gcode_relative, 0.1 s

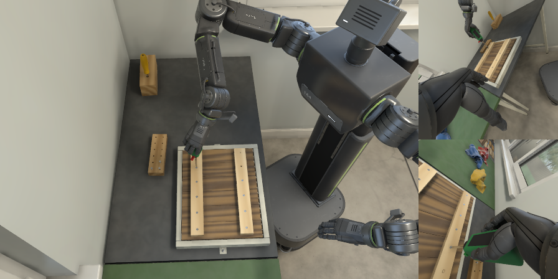R 527 -132 1001, 12 -19 -98, 83 56 -1, 37, tips 17 2 104, 20 51 107, 2 52 108, -12 51 103, -27 44 93. L 333 342 1018, 0 0 -100, -50 87 0, 81, tips 13 10 103, 18 -89 104, 3 -90 105, -11 -90 102, -24 -88 86. Base. Camera 808 406 1993, -28 -46 -84, -85 53 0

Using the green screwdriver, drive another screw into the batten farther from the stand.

T1 G91 G1 X11.0 Y-11.7 Z3.4 A0.0 B0.0 C1.1 S22.0
T2 G91 G1 X-0.4 Y0.0 Z0.1
